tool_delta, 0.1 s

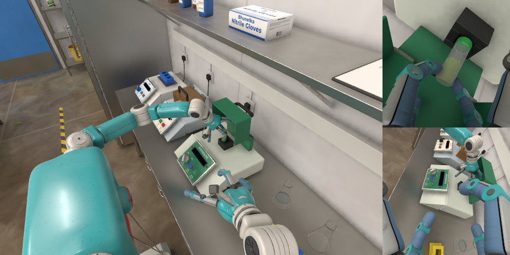R 48 489 332, -29 40 87, 96 15 25, 126, tips 0 -94 110, 30 0 123, 0 62 123, -30 0 123. L 121 725 814, 62 77 13, -75 64 -17, 126, tips 0 95 110, 16 0 125, 0 -63 123, -16 0 125. Camera 940, -4 65 76, 100 6 0

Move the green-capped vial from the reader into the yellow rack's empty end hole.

R500514522500509508500i500500500m500500501r500500500 L511524467500500500500t500501500i487500494m500500500r513500494
